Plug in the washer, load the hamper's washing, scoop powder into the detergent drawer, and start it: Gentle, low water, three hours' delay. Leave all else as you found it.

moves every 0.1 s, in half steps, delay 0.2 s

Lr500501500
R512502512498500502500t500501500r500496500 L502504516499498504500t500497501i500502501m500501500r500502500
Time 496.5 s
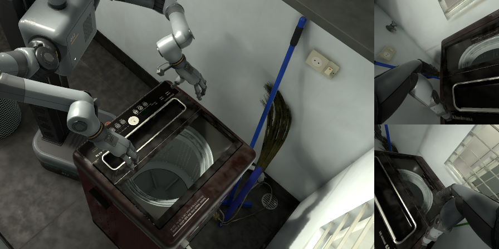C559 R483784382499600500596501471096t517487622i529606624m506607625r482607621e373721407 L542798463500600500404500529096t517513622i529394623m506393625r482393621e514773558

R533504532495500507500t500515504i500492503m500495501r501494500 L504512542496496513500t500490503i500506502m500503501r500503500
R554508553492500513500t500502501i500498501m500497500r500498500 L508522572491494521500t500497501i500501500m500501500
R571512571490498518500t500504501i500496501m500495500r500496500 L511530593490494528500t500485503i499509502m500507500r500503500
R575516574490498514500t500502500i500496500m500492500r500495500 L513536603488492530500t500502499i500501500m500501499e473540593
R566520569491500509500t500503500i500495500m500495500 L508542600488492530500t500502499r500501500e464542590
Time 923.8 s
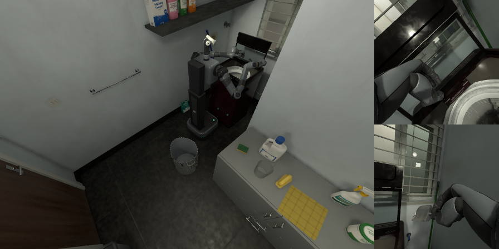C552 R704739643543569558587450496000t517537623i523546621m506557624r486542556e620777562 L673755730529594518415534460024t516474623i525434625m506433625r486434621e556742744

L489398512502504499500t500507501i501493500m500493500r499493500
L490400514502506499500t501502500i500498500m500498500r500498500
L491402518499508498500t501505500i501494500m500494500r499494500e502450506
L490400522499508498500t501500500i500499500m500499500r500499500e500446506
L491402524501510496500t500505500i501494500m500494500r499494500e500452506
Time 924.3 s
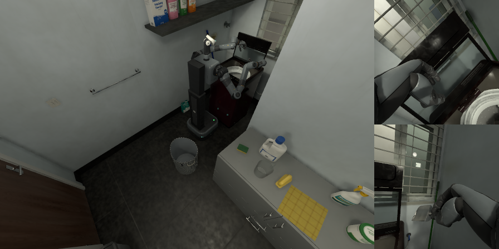C552 R704739643543569558587450496000t517537623i523546621m506557624r486542556e619777562 L670728733530594518413534464036t517480624i526428625m506427625r485427621e557730746

L495404531500512494500t500501500i500499500m500499500r500499500e497460503
L503406541499514490500t500507500i501494500m500494500r499494500e498460501
L509418552499514485500t500502500i500499500m500499500r500499500e498468501
L517430566501514483500t500506500i501494500m500494500r499494500
L525444576500514481500t500510500i501490500m500490500r499490500
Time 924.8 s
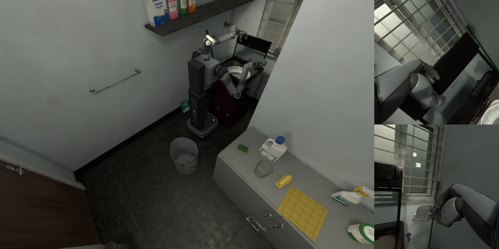C552 R704739643543569558586450496000t517537623i523546621m506557624r486542556e619777562 L669703742537592514412539474048t517485624i526421625m506421625r485421621e556719746

L534468579502514480500t500514500i501486500m500486500r499486500
L540492575503512482500
L538510563503510484500
L533520548502506487500
L519516527
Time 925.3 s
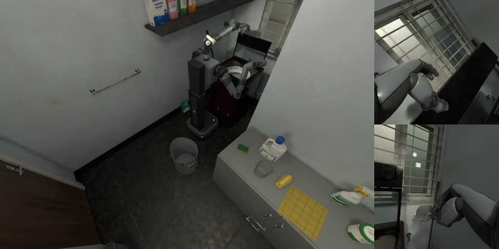C552 R704739643543569558587450496000t517537623i523546621m506557624r486542556e619777562 L678693761553585509417553485076t517499624i528407625m506407625r483407621e559716744

hold
hold
hold
hold
hold
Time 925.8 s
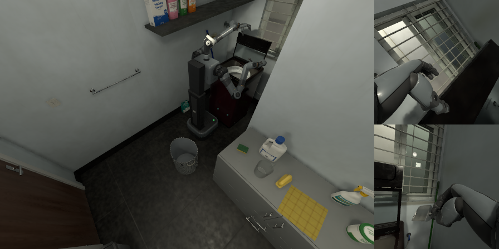C552 R704739643543569558587450496000t517537623i523546621m506557624r486542556e619777562 L682695766556582509419557487078t517501624i528407625m506406625r483406621e560717743

L516516510499500509500
L528532516497500518500
L528546514496502520500
L520556510497500518500
L509558508499500511500
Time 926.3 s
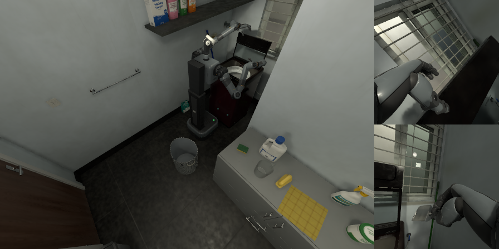C552 R704739643543569558586450496000t517537623i523546621m506557624r486542556e619777562 L685700768549587508415550486078t517501624i528407625m506406625r483406621e566712737

L501554504
L497542505
L498530501
L491512490501500497500
L479500480501500496500e463530535
